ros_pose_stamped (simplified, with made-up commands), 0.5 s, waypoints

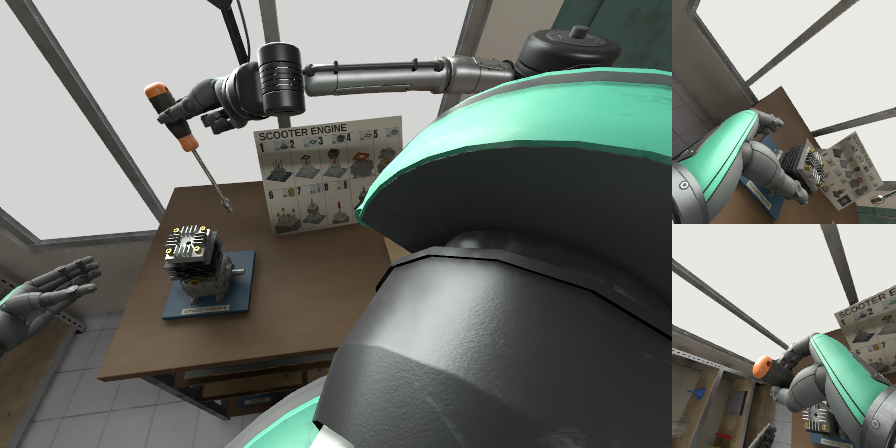R 500 -259 439, 69 65 -32, 59 -76 -26, 26, tips 15 25 124, 23 65 125, 6 66 125, -10 43 56, -22 42 51. L 564 -23 216, -23 -97 -12, -92 17 35, 96, tips 15 12 123, 21 -106 124, 4 -106 125, -13 -107 122, -28 -104 102. Base. Head -54 48. Camera 47 -65 645, 39 -55 -74, -81 -58 0
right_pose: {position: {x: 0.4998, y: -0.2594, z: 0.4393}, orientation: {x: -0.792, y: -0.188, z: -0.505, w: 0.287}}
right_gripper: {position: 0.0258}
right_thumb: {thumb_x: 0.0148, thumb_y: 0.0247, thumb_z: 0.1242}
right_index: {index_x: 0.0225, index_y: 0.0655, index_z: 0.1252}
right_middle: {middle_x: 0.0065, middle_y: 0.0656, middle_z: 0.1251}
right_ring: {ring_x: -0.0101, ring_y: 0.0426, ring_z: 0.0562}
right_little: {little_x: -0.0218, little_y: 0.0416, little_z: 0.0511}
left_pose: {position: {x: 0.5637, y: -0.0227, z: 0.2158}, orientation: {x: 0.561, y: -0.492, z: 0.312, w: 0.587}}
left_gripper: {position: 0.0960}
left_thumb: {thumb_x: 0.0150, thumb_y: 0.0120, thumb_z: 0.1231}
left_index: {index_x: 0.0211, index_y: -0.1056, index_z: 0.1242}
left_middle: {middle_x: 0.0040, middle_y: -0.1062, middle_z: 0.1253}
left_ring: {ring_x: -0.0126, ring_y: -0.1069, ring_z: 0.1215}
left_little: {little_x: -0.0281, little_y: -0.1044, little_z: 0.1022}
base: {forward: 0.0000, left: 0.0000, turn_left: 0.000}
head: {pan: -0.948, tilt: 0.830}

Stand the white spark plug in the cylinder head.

right_pose: {position: {x: 0.5084, y: -0.2998, z: 0.4367}, orientation: {x: -0.874, y: -0.017, z: -0.456, w: 0.169}}
right_gripper: {position: 0.0108}
right_thumb: {thumb_x: 0.0191, thumb_y: 0.0562, thumb_z: 0.1135}
right_index: {index_x: 0.0213, index_y: 0.0476, index_z: 0.1190}
right_middle: {middle_x: 0.0058, middle_y: 0.0528, middle_z: 0.1197}
right_ring: {ring_x: -0.0105, ring_y: 0.0421, ring_z: 0.0559}
right_little: {little_x: -0.0214, little_y: 0.0416, little_z: 0.0510}
left_pose: {position: {x: 0.5636, y: -0.0225, z: 0.2156}, orientation: {x: 0.561, y: -0.492, z: 0.312, w: 0.587}}
